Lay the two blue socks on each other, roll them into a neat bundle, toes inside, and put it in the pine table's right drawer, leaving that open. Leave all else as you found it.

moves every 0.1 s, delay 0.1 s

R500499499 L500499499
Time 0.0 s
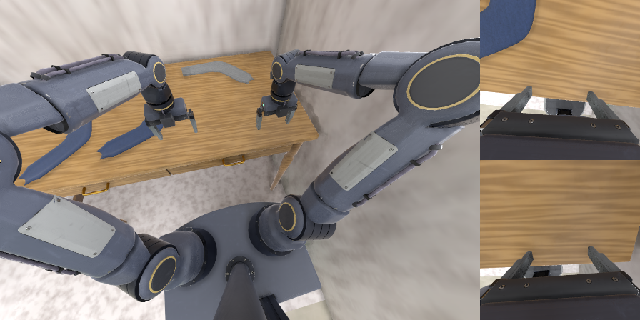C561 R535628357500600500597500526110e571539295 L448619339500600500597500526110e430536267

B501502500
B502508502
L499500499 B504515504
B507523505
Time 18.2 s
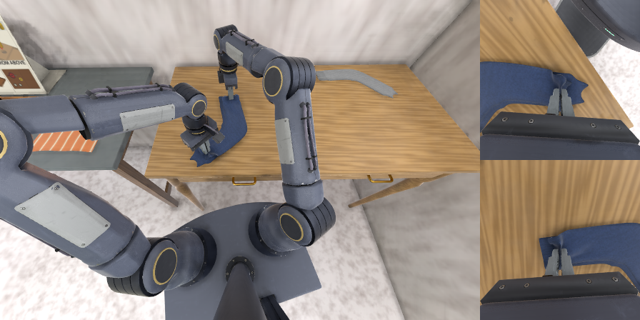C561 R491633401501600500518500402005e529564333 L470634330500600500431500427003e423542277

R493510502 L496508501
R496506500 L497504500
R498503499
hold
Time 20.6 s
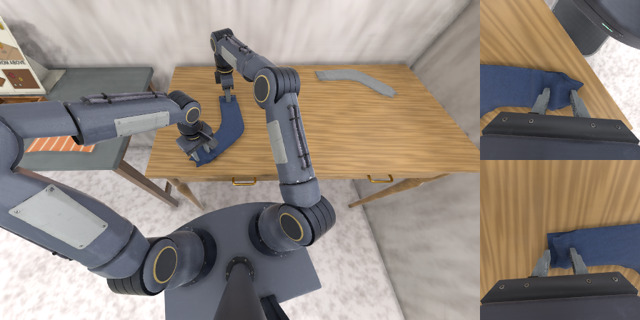C561 R488636406500600500518500402038e525571337 L466637328500600500431500427040e421542276

R508479497 L509494509
R514479495500500500513 L513498514500500500522
R520478493 L516500515
R523478492500500500507 L515501514
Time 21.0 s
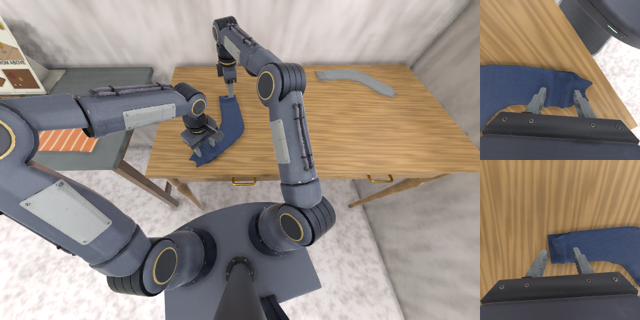C561 R492627405500600500518500402051e527568335 L471635333500600500431500427061e423543279

R524478492 L511503511
R523479492500500500508 L506506506
R523478492e517489493 L502507502
R522478493500500500504e516491494 L501506500501500500486
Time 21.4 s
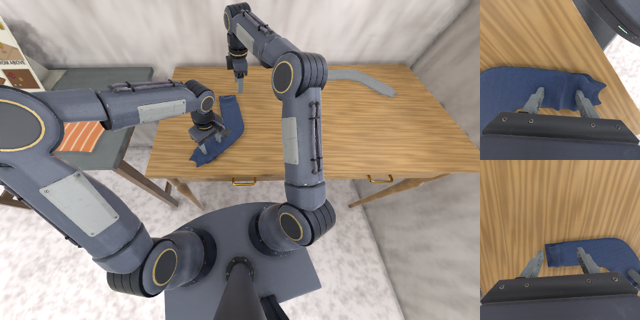C561 R502618402500600500518500402066e534560331 L475637337500600499431500427062e426545285

R519482494 L500505499
R513486495 L500504499500500500490
R507493496 L502503501500500500490
L504502504500500500490
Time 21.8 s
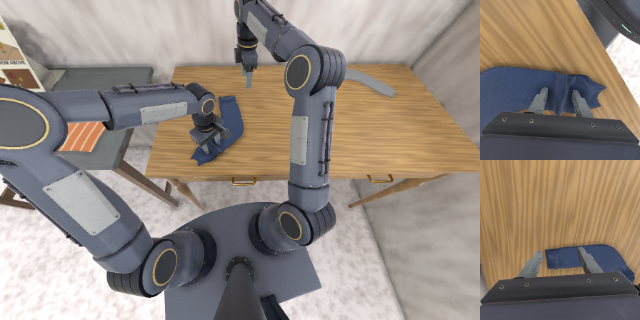C561 R509611400500600500518500402070e540555328 L475639338500600500431500427049e426546286

L505502505500500500490
L506502505500500499490
L506502505500500500490
L506502505500500500490
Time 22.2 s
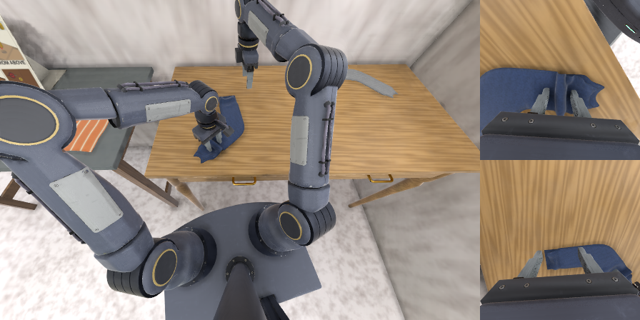C561 R510611400500600500518500402070e540555327 L477639340501600500431500427042e428547288

L506502505500500500490
L505502505500500500490
L503502502500500500490
L501502500500500499490
